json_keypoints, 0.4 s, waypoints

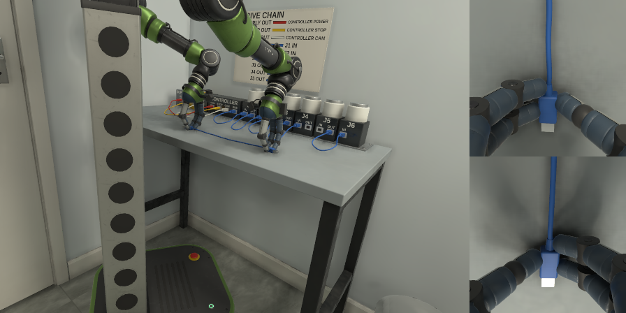R 298 -131 836, 3 -4 -100, 84 54 0, 9, tips 0 -13 144, 12 13 146, -12 14 146. L 119 143 837, -3 4 -100, -84 -54 0, 8, tips 0 14 144, 12 -9 146, -12 -13 146. Base. Camera -99 -835 1062, 36 88 -32, 93 -35 8
{"right": {"points": [293.9, -125.7, 956.2, 285.7, -138.8, 836.4, 309.9, -123.2, 836.4], "thumb": [0.0, -12.6, 144.2], "index": [11.5, 12.9, 145.5], "middle": [-11.5, 13.6, 146.1]}, "left": {"points": [122.5, 138.0, 956.5, 107.4, 135.6, 836.7, 131.1, 151.0, 836.7], "thumb": [0.0, 14.4, 144.5], "index": [11.5, -9.4, 145.9], "middle": [-11.5, -12.5, 145.9]}, "base": [0.0, 0.0, 0.000]}

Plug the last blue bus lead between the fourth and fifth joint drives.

{"right": {"points": [301.3, -137.9, 1005.4, 310.5, -142.8, 885.5, 326.2, -130.6, 887.8], "thumb": [0.0, -3.7, 140.7], "index": [11.5, 6.9, 143.5], "middle": [-11.5, 4.6, 143.2]}, "left": {"points": [153.1, 121.9, 1006.5, 142.2, 123.5, 886.6, 160.4, 131.9, 886.7], "thumb": [0.0, 0.7, 139.0], "index": [11.5, 1.5, 141.0], "middle": [-11.5, -2.2, 142.0]}, "base": [0.2, 0.1, 0.000]}
